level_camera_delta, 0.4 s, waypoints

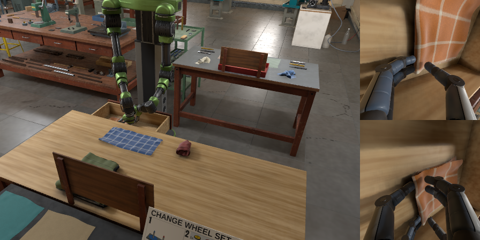R -392 1157 1722, -50 84 20, -78 -54 31, 19, tips 0 -19 146, 12 17 146, -12 17 147. L -348 1157 1839, -48 85 19, -79 -52 31, 18, tips 0 18 145, 12 -17 146, -12 -17 146. Base. Camera 1832, 2 53 85, 100 -3 0

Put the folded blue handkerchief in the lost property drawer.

R536494485494500486499t500499500i500500500m500501500 L536493485494500485499t500500500i500500500m500499500 B500500500
